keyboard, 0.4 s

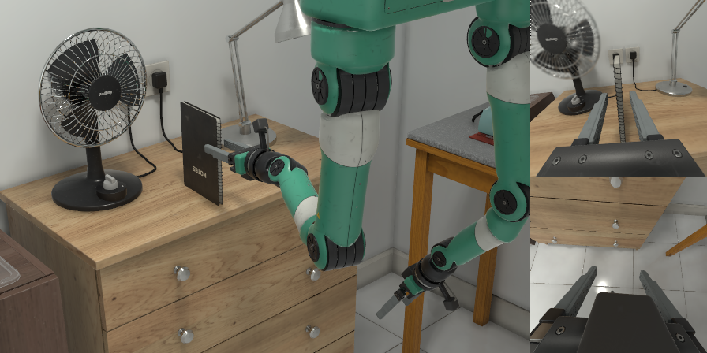R 291 1065 1621, -37 82 43, 77 2 64, 80. L -109 668 1655, -60 7 80, 80 -1 60, 40. Camera 1613, 0 41 91, 100 1 0

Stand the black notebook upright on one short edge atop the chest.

L> d3 s5 z30
